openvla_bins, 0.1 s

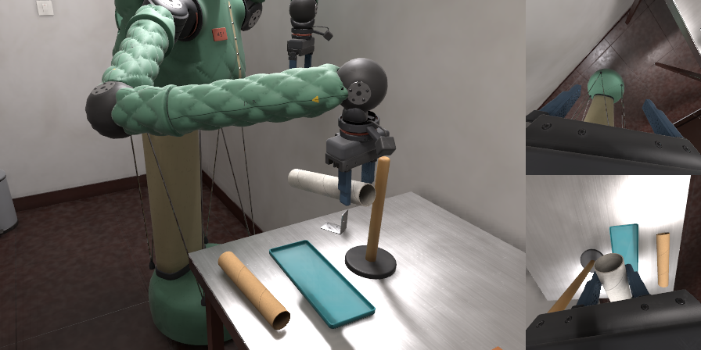R 175 35 804, 7 88 47, -84 30 -44, 42. L 124 -330 1422, -1 91 42, -47 37 -81, 110. Camera 616, 1 -91 -42

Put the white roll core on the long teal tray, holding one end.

126 146 134 135 128 138 90 128 128 128 128 128 128 255
